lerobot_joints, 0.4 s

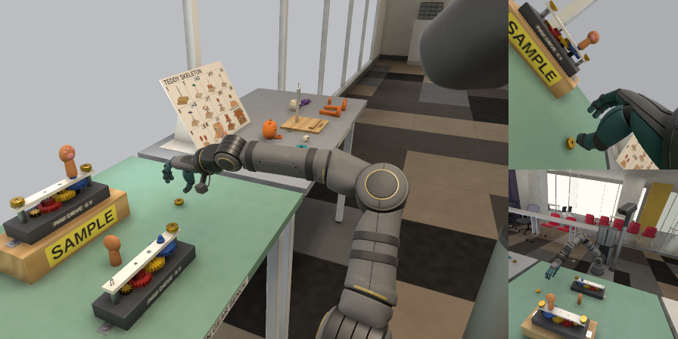R joints 98 47 96 98 -71 29 18, 551 -232 106, 40 -19 -90, 91 -4 41, 38, tips 12 14 104, 21 65 105, 6 65 105. Torso joints 315. Base. Camera 39 429 548, 37 -82 -44, -91 -41 0
{"j1.pos": 98.1, "j2.pos": 46.6, "j3.pos": 95.7, "j4.pos": 98.3, "j5.pos": -70.8, "j6.pos": 29.2, "j7.pos": 18.0, "grip.pos": 47, "thumb_x.pos": 12.5, "thumb_y.pos": 14.1, "thumb_z.pos": 103.9, "index_x.pos": 20.5, "index_y.pos": 64.9, "index_z.pos": 105.0, "middle_x.pos": 5.5, "middle_y.pos": 64.8, "middle_z.pos": 104.9, "t1.pos": 315.0, "forward.pos": 0.0, "left.pos": 0.0, "turn_left.pos": 0.0}

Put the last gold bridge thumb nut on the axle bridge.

{"j1.pos": 86.9, "j2.pos": 59.4, "j3.pos": 88.8, "j4.pos": 84.6, "j5.pos": -70.7, "j6.pos": 33.3, "j7.pos": 0.3, "grip.pos": 47, "thumb_x.pos": 12.6, "thumb_y.pos": 13.9, "thumb_z.pos": 104.0, "index_x.pos": 20.5, "index_y.pos": 64.9, "index_z.pos": 105.0, "middle_x.pos": 5.5, "middle_y.pos": 64.8, "middle_z.pos": 104.8, "t1.pos": 316.1, "forward.pos": 0.0, "left.pos": 0.0, "turn_left.pos": 0.0}
